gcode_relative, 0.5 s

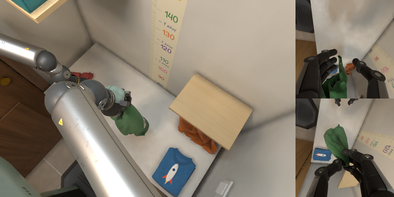R 504 -75 543, 31 1 -95, 86 43 29, 0, tips 0 -4 142, 23 3 144, 0 12 148, -23 2 144. L 502 138 285, 22 -32 -92, 97 20 16, 40, tips 0 29 145, 23 -28 147, 0 -28 146, -23 -28 147. Base. Camera 386 -278 1176, 28 21 -94, 62 -78 1

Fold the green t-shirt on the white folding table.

T1 G91 G1 X34.0 Y0.8 Z-21.0
T2 G91 G1 X0.2 Y-0.1 Z-0.1 A0.0 B0.0 C0.0 S39.6
M100 (base) -0.4 0.0 0.0
